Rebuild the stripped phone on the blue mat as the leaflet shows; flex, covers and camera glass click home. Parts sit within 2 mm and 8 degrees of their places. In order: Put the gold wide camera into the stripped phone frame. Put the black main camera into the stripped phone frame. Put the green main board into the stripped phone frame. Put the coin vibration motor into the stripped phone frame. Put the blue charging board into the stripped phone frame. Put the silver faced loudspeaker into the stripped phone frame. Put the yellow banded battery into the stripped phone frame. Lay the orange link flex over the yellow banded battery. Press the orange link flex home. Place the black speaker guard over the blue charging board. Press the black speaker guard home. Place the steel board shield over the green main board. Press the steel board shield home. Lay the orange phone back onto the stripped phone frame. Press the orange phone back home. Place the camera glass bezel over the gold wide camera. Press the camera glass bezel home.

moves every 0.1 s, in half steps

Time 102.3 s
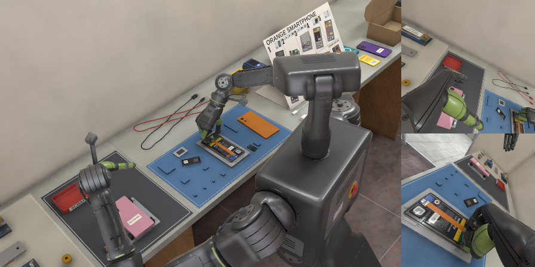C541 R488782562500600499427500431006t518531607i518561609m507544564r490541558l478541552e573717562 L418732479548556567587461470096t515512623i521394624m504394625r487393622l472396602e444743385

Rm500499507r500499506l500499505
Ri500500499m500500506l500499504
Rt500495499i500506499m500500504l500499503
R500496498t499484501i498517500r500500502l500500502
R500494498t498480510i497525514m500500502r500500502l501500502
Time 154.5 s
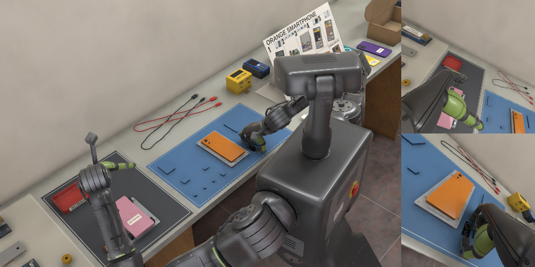C541 R525789553500600501435500576024t516520607i516575608m506544574r490540566l479539560e608711558 L418732479548556567587461470096t515512623i521394624m504394625r487393622l472396602e444743385

Rt501503500i501495500
Ri501495500
Ri501495500
R502500498t500498500i500499500
Rt499499499i500498499m500500499l500500499
Rt499501499i500496499m500500497r500500497l500500497
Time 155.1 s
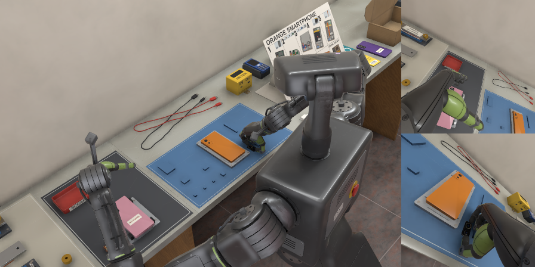C541 R525789553500600501435500576020t517521607i517570607m506544574r490540566l479539560e608711558 L418732479548556567587461470096t515512623i521394624m504394625r487393622l472396602e444743385

R502496498t500503499i501495499l501500497
R502492498m500500497r500500497
R500488500m501500497r500500497l501501498
R500484500t500503499m501500497l500500498
R500480498m500500497r500500497l500500498
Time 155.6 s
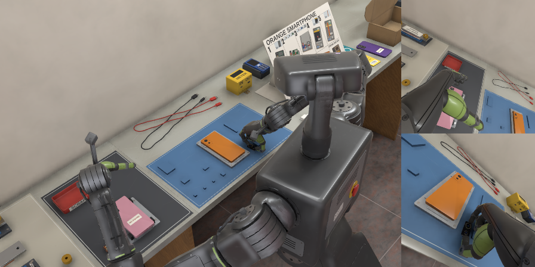C541 R525788553501600501435500576020t517522607i517570608m506544570r490540562l479540556e608711558 L418732479548556567587461470096t515512623i521394624m504394625r487393622l472396602e444743385

R502480498m500500497r500500497l500500498
R502488498
Rm500500497r500501498l500501498
hold
hold
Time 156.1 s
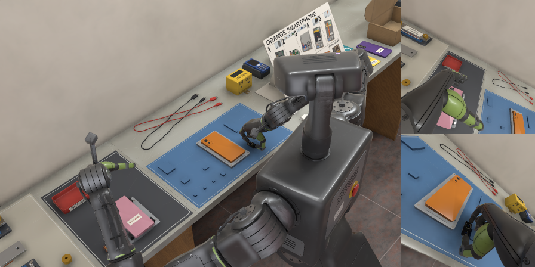C541 R525785553500600501435500576020t517522607i517570608m506544565r490541558l478541553e609710558 L418732479548556567587461470096t515512623i521394624m504394625r487393622l472396602e444743385

R494486501m500501499r500502499
R486474501
R468470505
R451474509
R431478512e434488522
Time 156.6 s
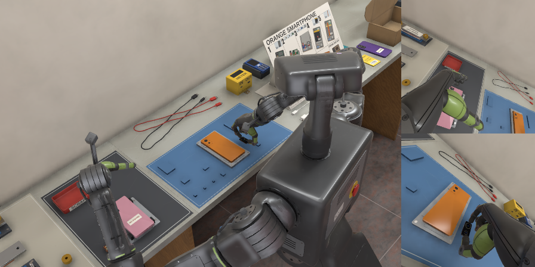C541 R518780554500600500435500576020t517522607i517570608m506545564r490543557l478541552e604709560 L418732479548556567587461470096t515512623i521394624m504394625r487393622l472396602e444743385

R417484514500500502500
R409490514500502502500
R409496514
R417502514500502502500
R429506511
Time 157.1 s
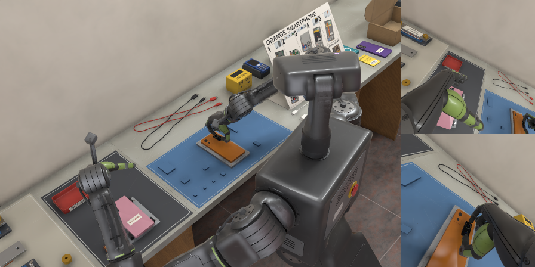C541 R494778559500600500436500577020t517522607i517570608m506545564r490543557l478541552e581709563 L418732479548556567587461470096t515512623i521394624m504394625r487393622l472396602e444743385

R445512509e442504497
R459514508500500502500
R476514504
R492512501
hold
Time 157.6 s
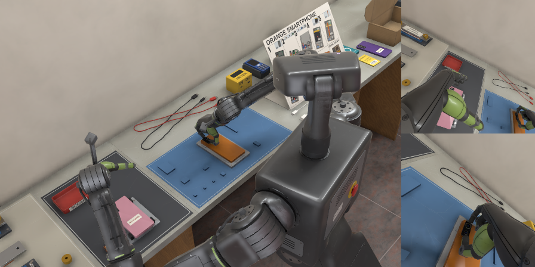C541 R484782561499600500436499577020t517522607i517570608m506545564r490543557l478541552e571710563 L418732479548556567587461470096t515512623i521394624m504394625r487393622l472396602e444743385

hold
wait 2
R502500500
R502504500498500502500
R502504500
R502504500
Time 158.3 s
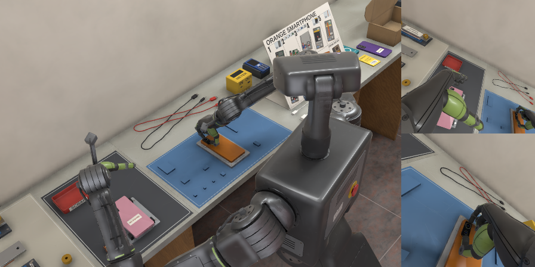C541 R484783561498600499436499577020t517522607i517570608m506545564r490543557l478541552e571711563 L418732479548556567587461470096t515512623i521394624m504394625r487393622l472396602e444743385

hold
hold
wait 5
Rt500502499i500497499
Rt500499500i500499500
Rt500498500i500502500
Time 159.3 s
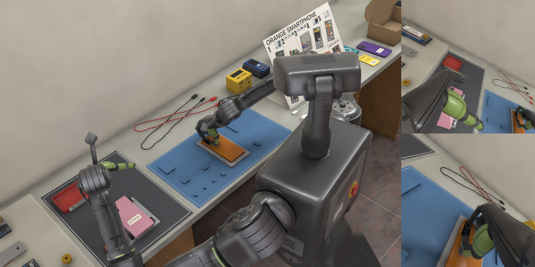C541 R484783561498600499436499577021t517521607i517570608m506545564r490543557l478541552e571711563 L418732479548556567587461470096t515512623i521394624m504394625r487393622l472396602e444743385

Rt499495500i500505500
Ri499506500m500500502r500499501l500500501
Rt499498500m500499505r500499504
Rm500500506l500499502
Rm500500506r500499503l501497503
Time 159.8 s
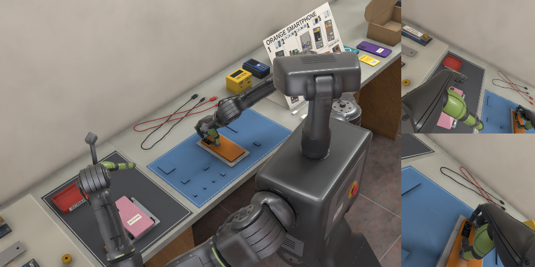C541 R484784561498600499436499577027t516518607i516576608m506544568r490541560l478541553e571711563 L418732479548556567587461470096t515512623i521394624m504394625r487393622l472396602e444743385

Rm500500505r500500502l501498503
R502494500m500499504r500500502l501499503
R502488500r500500502
R502482498r500500502l500500502
R502484498r500500502
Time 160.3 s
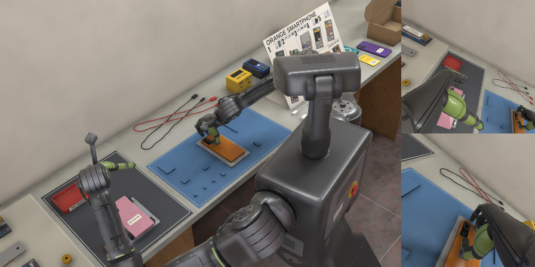C541 R484782561498600499436499577027t516518607i516576608m506543574r490541563l479538557e572711563 L418732479548556567587461470096t515512623i521394624m504394625r487393622l472396602e444743385

hold
Rr500500502l500501501
Rr500499501
Rl500501501
R504498496500502498500
R509498489498502496500
R514498483495502494500
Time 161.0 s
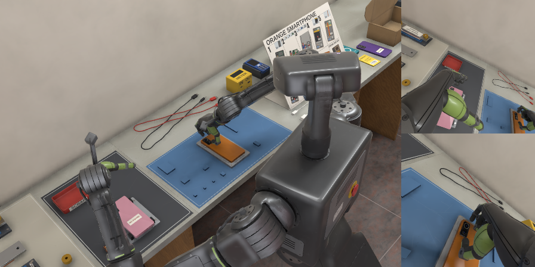C541 R485781560499600499437501577027t516518607i516576608m506543574r490540566l479539559e572710563 L418732479548556567587461470096t515512623i521394624m504394625r487393622l472396602e444743385

R520498478495504492500
R518498478495504492500
R514500483495502492500
R509500489495502494500
hold
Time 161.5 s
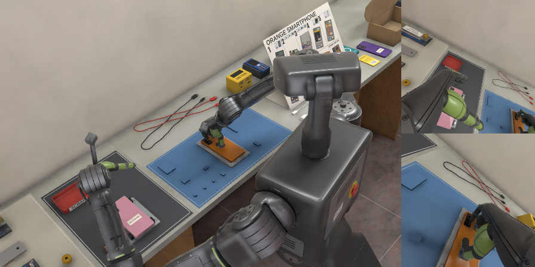C541 R488781556505600494439508579027t516518607i516576608m506543574r490540566l479539559e571710563 L418732479548556567587461470096t515512623i521394624m504394625r487393622l472396602e444743385

R502498500500500500500
hold
hold
R502504498500504500500
R500508498500506500500
R500510496500504500500e490500499
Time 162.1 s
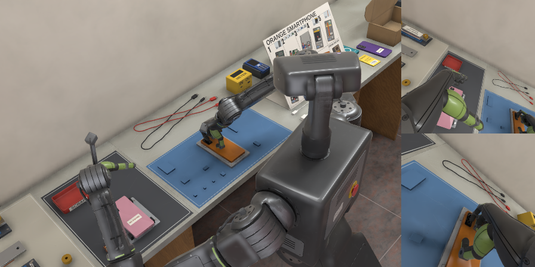C541 R488782555505600494441508580027t516518607i516576608m506543574r490540566l479539559e571710563 L418732479548556567587461470096t515512623i521394624m504394625r487393622l472396602e444743385

R502512496
R506514495
R505518493
R507522493
R507524493i499502503
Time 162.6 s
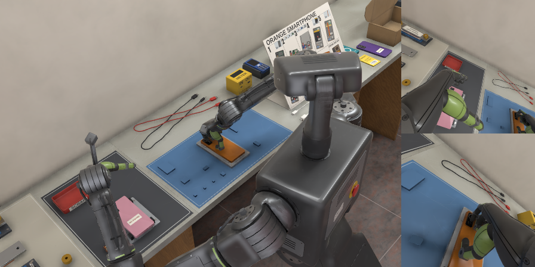C541 R488784555503600495442506581026t516518607i517575605m506543574r490540566l479539559e570711563 L418732479548556567587461470096t515512623i521394624m504394625r487393622l472396602e444743385

R507526491498500496500
R509528491i499503504
R509528491i499503505
R509526491i499504506
R507518493
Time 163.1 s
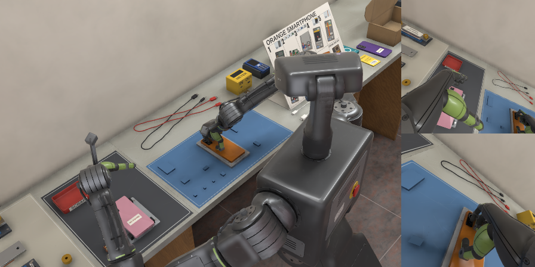C541 R488784555502600496442504581026t516518607i517575604m506543574r490540566l479539559e570711563 L418732479548556567587461470096t515512623i521394624m504394625r487393622l472396602e444743386

R506508495i498504507
R504500498
R504494500i499505506
R504488500
R504484500
